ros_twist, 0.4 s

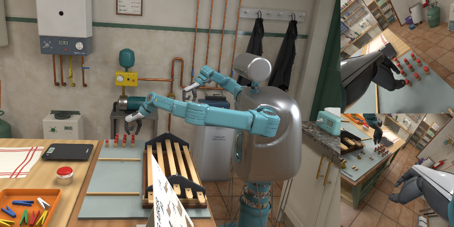R 414 -268 1048, -2 17 -99, 99 14 0, 14, tips 15 27 125, 15 67 126, 7 43 74. L 699 44 958, 2 -17 -99, -99 -15 0, 12, tips 15 -28 124, 15 -65 125, 6 -43 74. Base. Camera 448 1392 1516, 4 -95 -31, -100 -6 6

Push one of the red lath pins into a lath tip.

right_twist: {linear: {x: 0.000, y: 0.000, z: 0.000}, angular: {x: 0.00, y: 0.00, z: 0.00}}
right_gripper: {position: 0.014}
right_thumb: {thumb_x: 0.000, thumb_y: 0.000, thumb_z: 0.000}
right_index: {index_x: 0.000, index_y: 0.000, index_z: 0.000}
right_middle: {middle_x: 0.000, middle_y: 0.000, middle_z: 0.000}
left_twist: {linear: {x: -0.001, y: -0.001, z: -0.093}, angular: {x: -0.02, y: 0.01, z: -0.02}}
left_gripper: {position: 0.011}
left_thumb: {thumb_x: 0.000, thumb_y: 0.000, thumb_z: 0.000}
left_index: {index_x: 0.000, index_y: 0.000, index_z: 0.000}
left_middle: {middle_x: 0.000, middle_y: 0.000, middle_z: 0.000}
cmd_vel: {linear: {x: 0.000, y: 0.000}, angular: {z: 0.000}}
